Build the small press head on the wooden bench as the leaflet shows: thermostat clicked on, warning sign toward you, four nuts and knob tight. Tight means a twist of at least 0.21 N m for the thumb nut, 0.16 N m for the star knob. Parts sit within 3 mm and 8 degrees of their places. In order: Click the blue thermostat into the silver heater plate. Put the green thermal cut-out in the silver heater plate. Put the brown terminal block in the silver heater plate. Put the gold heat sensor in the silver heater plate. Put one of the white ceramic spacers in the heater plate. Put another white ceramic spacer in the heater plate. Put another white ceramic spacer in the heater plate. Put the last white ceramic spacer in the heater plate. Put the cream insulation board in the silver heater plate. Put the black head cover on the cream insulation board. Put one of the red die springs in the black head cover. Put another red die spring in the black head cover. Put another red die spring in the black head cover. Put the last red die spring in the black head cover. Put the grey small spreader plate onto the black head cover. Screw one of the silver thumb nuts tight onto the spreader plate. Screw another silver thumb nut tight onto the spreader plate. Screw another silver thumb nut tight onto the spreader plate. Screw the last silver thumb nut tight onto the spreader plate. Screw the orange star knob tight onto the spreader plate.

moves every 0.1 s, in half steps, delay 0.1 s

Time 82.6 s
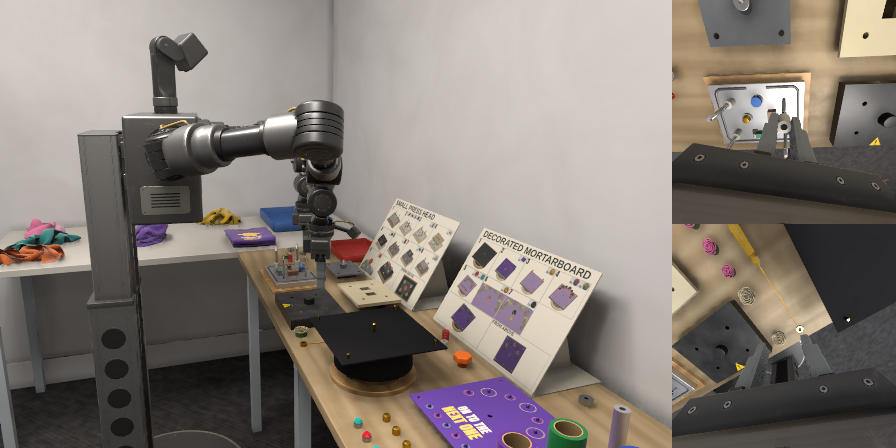C513 R499616561500600500499500400046e500516508 L482623665500600500508500400016e461529716

hold
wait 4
L498502499
L498506499
L498514499
L500520500
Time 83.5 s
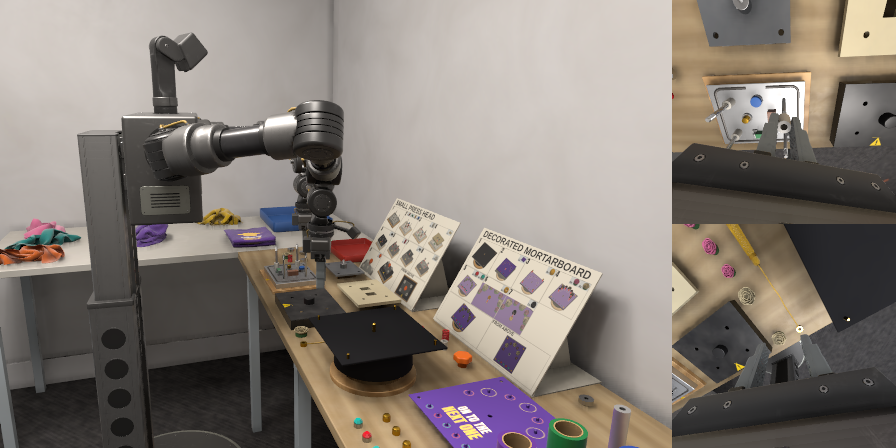C513 R499616561500600500499500400046e500516508 L482624665500600500508500400016e461530716

L500522500
L498522499
L498518499
L503512499
hold
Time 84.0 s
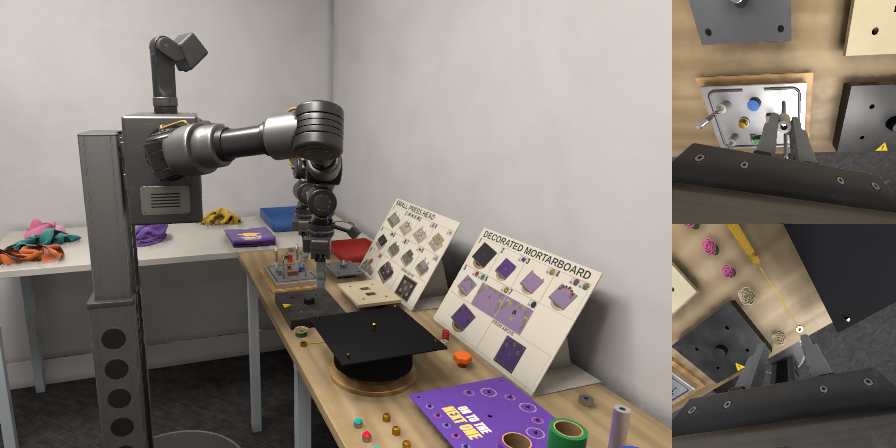C513 R499615561500600500499500400046e500516508 L482628665500600500508500400016e461533715

L501506503
L499500502
L498498499
L499500497
L502502501
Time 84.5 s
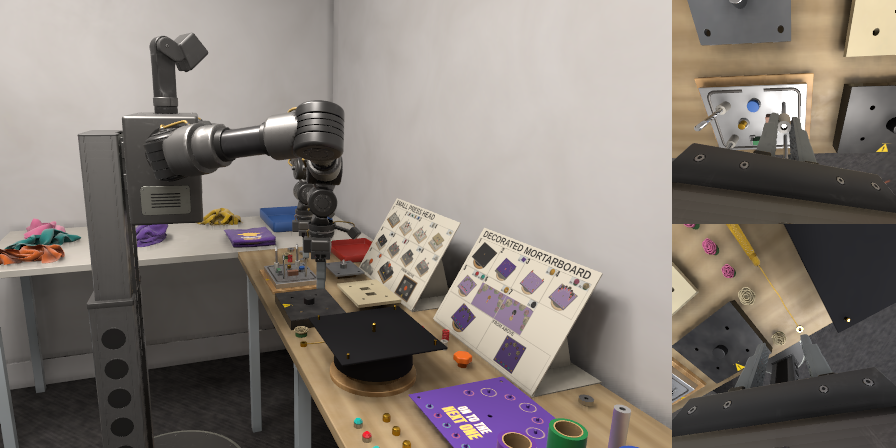C513 R499616561500600500499500400046e500516508 L482629665500600500508500400016e461534715

L501504503
L497504501
L496506500
L498508499
L502508501
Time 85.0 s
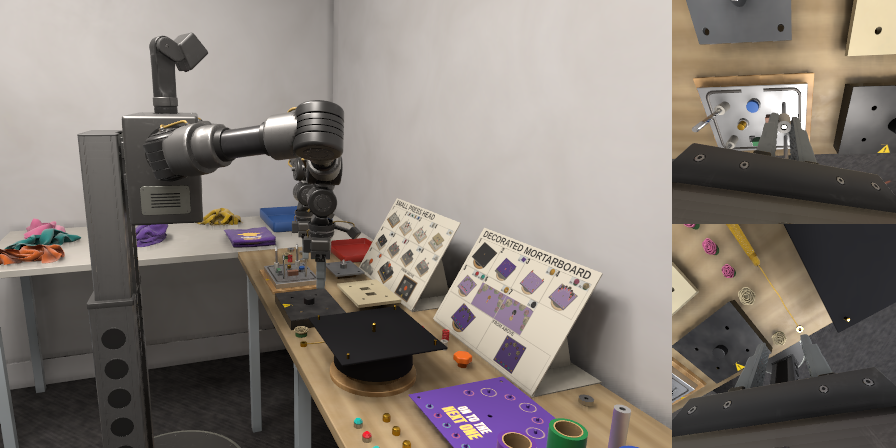C513 R499616561500600500499500400046e500516508 L482630665500600500508500400016e461535716

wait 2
L500500500
hold
L500504500
L500520500
L500540500
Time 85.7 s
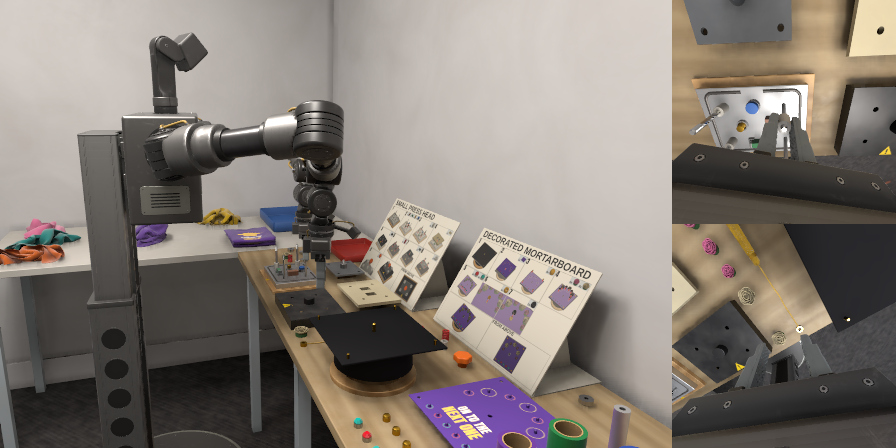C513 R499616561500600500499500400046e500516508 L482631665500600500508500400016e461536715

L500554500
L500558500
L500548500
L500536500
L500518500
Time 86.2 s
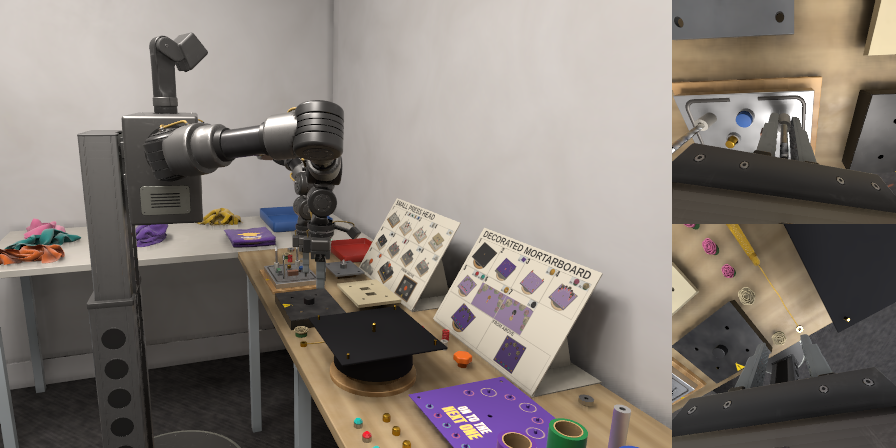C513 R499616561500600500499500400046e500516508 L482644665500600500508500400016e461545714

hold
hold
L500502500500500500515
L500502500500500500511
hold
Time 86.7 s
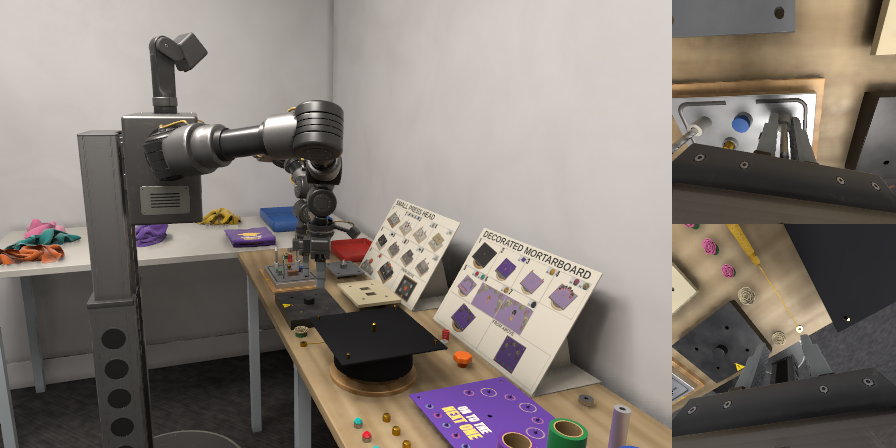C513 R499616561500600500499500400046e500516508 L482645665500600500508500400029e461546713

L498500499
hold
hold
hold
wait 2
R509500478500500500486 L500470500
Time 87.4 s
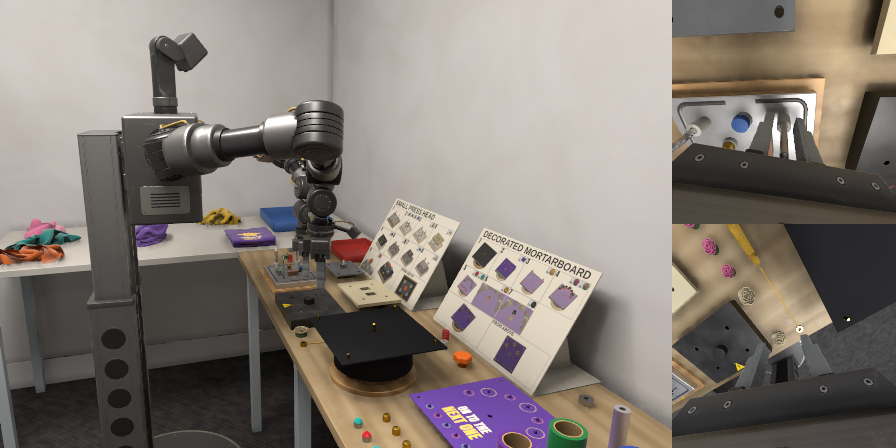C513 R499616561500600500499500400046e500516508 L482645665500600500508500400027e461546713

R521502452 L499436502
R536504417500502500500 L499396506
R545506395 L496378518502500501500e490406529
R552506381e444528401 L490390557e466408552
R552506379 L480418595e446412574
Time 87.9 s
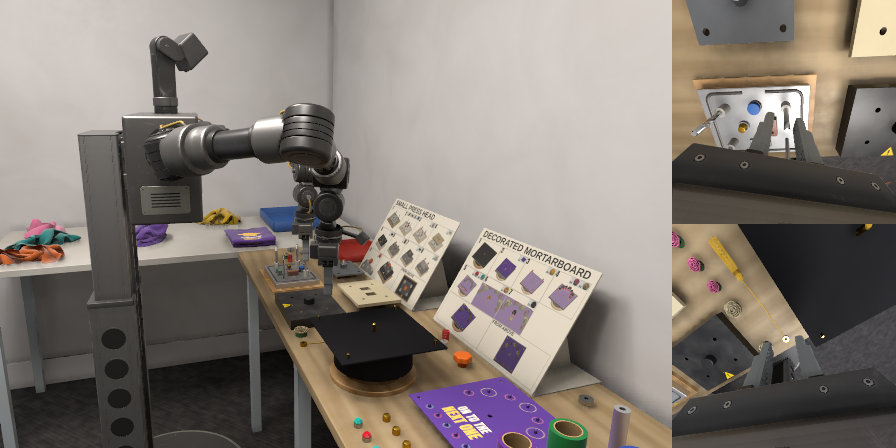C513 R506616544499600500499500400032e490519490 L482625667501600500508500400027e459529720

R550506384498502499500 L478454600e443438572
R546502396 L486472575
R539504416498502499500 L491488540
R529504441 L498494513
R515504469
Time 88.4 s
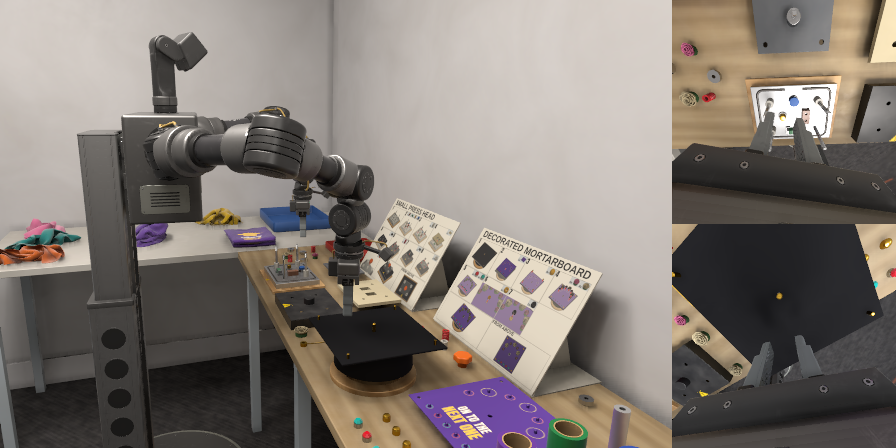C513 R517618519499600500497500400032e480522478 L478616685500600500508500400027e449520731

R506500487
hold
hold
hold
hold
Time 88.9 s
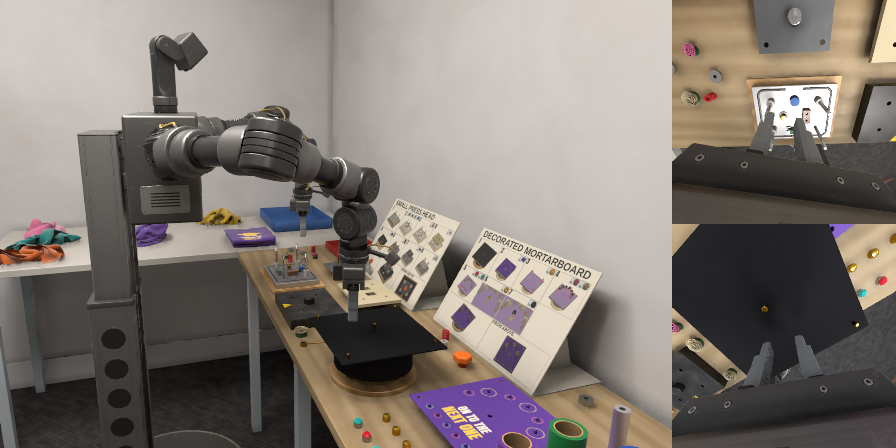C513 R518618516500600500497500400032e480522477 L478615685500600500508500400027e450520731

hold
hold
R499500502
hold
hold
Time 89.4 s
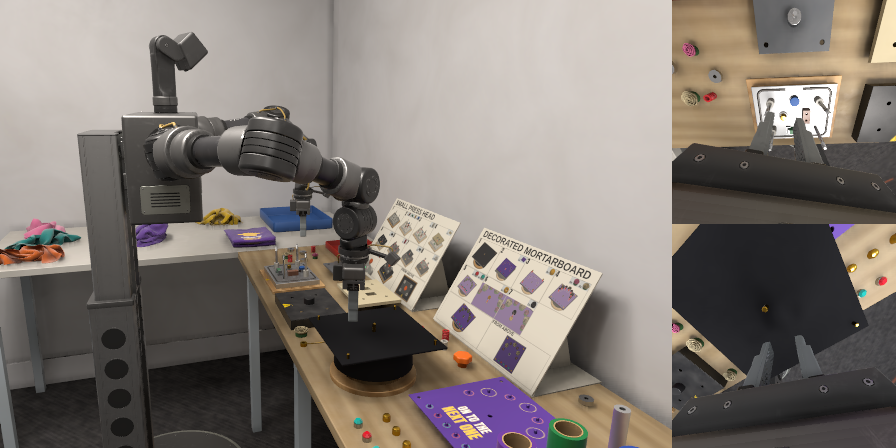C513 R518618516500600500497500400032e480522477 L478615685500600500508500400027e450520731

hold
B500500501
B500500508
B500500522
R501498503 B500500540
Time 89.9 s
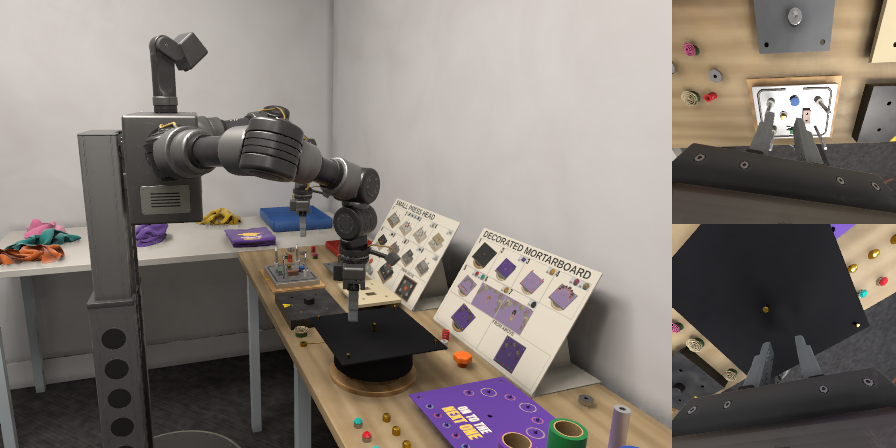C513 R520618517500600500498500400032e483522480 L477615686500600501509501400027e447520733

R501498507 B500500555
L497500505 B500500565
L497500505 B500500572
B500500575
B501500572
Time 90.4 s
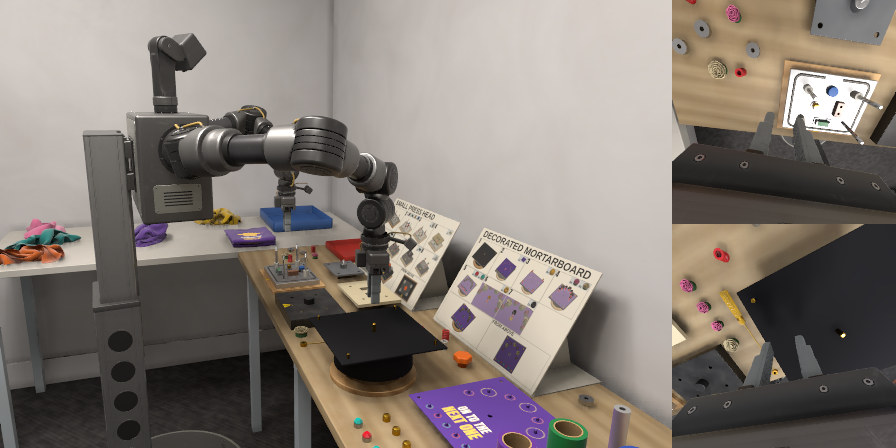C513 R534618550500600500520500402032e508522507 L457615705500600500530500405027e415520745

B501500567
B501500558
B500500544
B500500528
R500500496 L502498496
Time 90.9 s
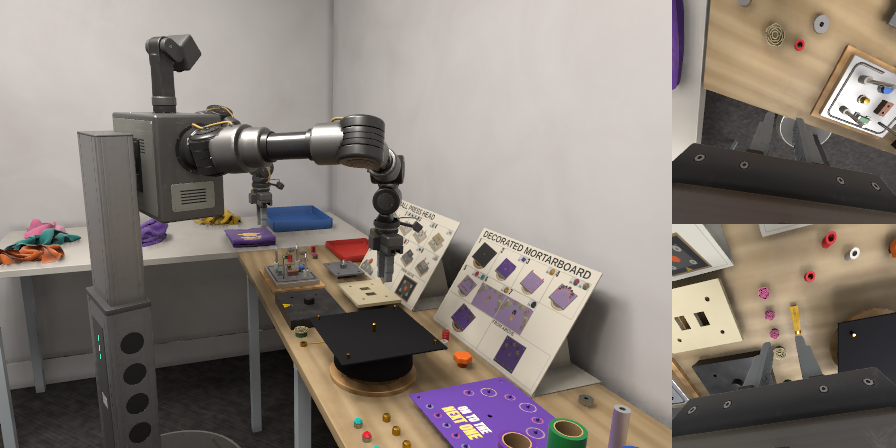C513 R542618583500600499539499408032e524522533 L434616719500600500549500413027e388520749

R502500492 L503498495
L504500495
R501500498
hold
hold
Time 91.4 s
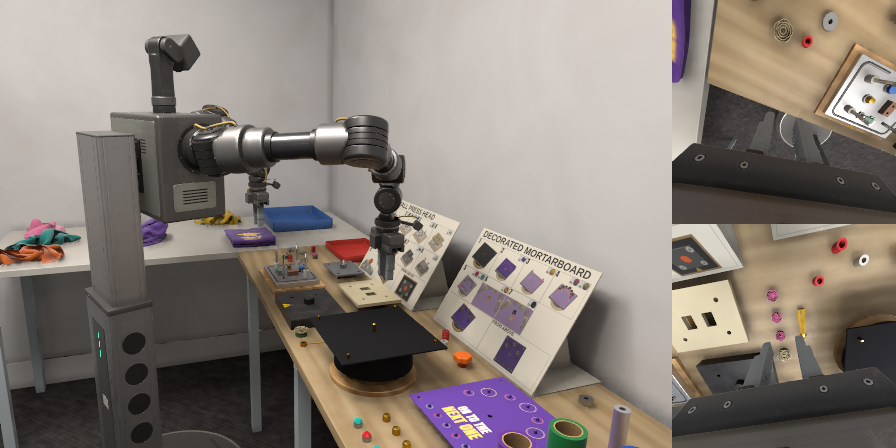C513 R542618583500600500540500408032e524522532 L434615719500600500549501413027e388520749

hold
hold
hold
hold
hold
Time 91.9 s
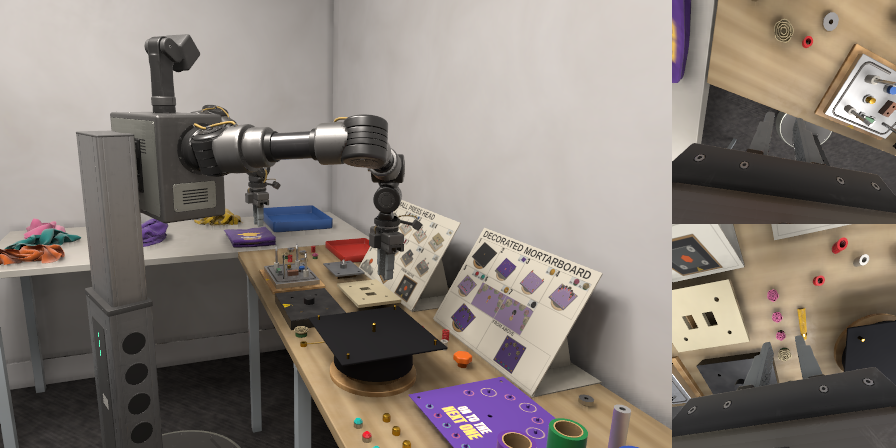C513 R542618583500600500540500408032e524522532 L434615719500600500549501413027e388520749

R520510481 L497500501
R544522459 L496500500
R575540432500502500500 L496500500
R594552417
R604560406501504498500e499542493
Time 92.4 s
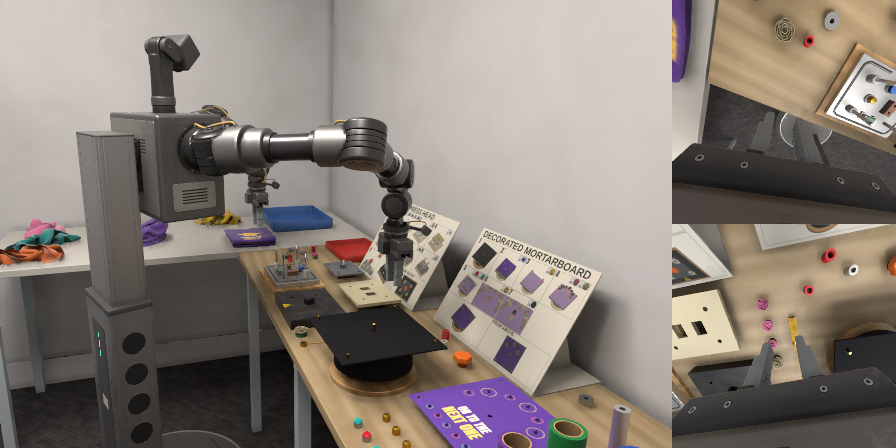C513 R552623575499600499540500408032e523526530 L433615719500600500549500413027e387520749

R604562406e505550504 L500500500498500499500
R599568410501504498500
R590572421
R565570445
R535560470
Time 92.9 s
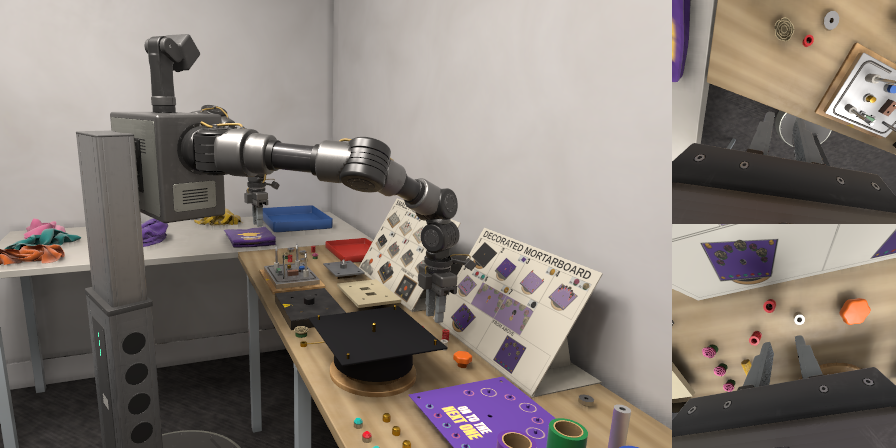C513 R576640553499600500537501407032e525540537 L433615719500600500549500413027e387520749

R512538490
hold
hold
hold
hold
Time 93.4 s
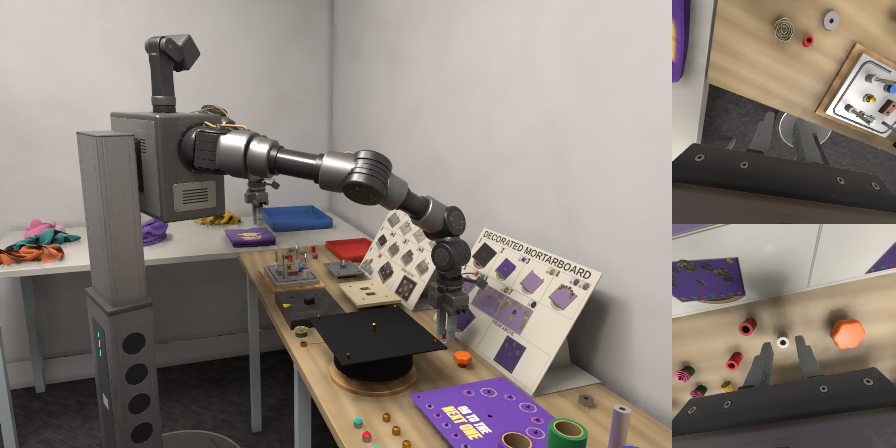C513 R578646551500600500537500407032e526543540 L433615719500600500549500413027e387520749

hold
hold
hold
hold
hold
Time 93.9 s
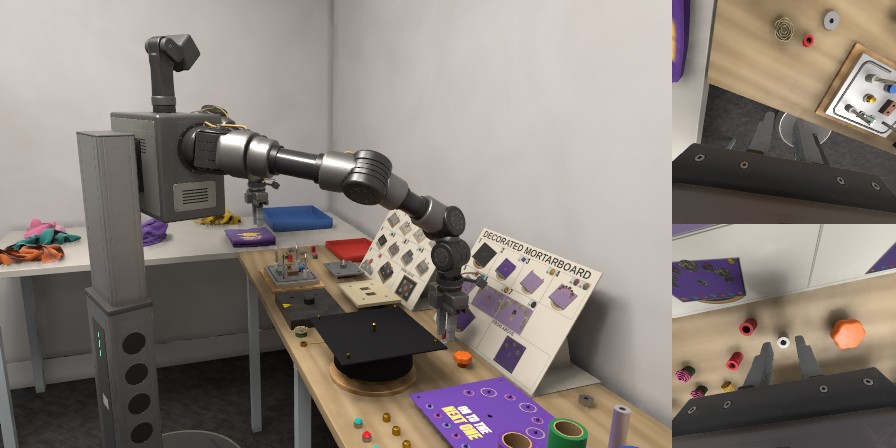C513 R578646551500600500537500407032e526543540 L433616719500600500549500413027e387520749

hold
L497500501
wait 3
R497512501
R497526501
R497532501
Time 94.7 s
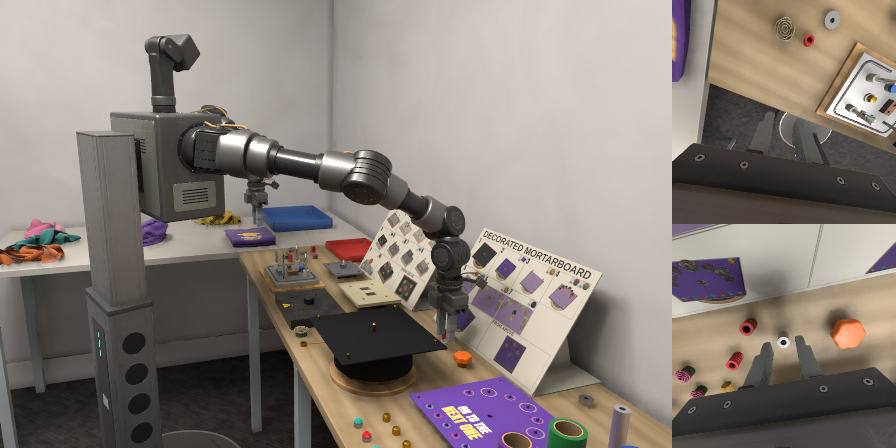C513 R578647551500600500537500407032e526545541 L432616719500600500549500413027e387520749

R500528500
R498516499
hold
hold
R500500500500500500480
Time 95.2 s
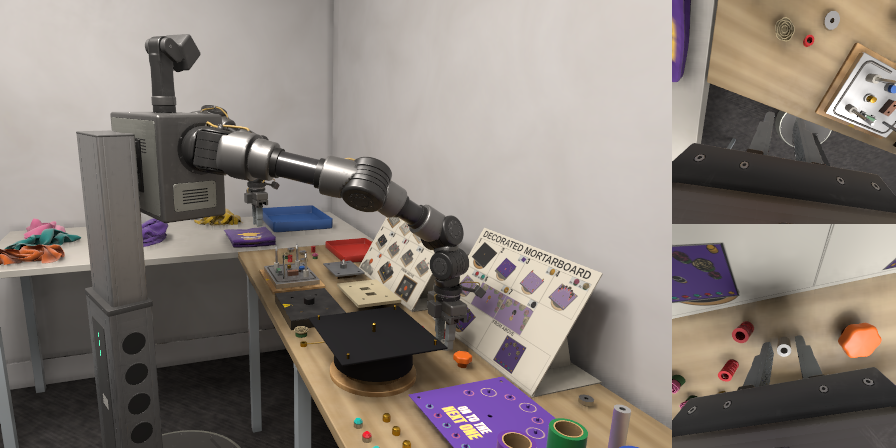C513 R578652551500600500537500407032e526547542 L433616719500600500549500413027e387520749

hold
R500500500
hold
R500498500500500500493
hold
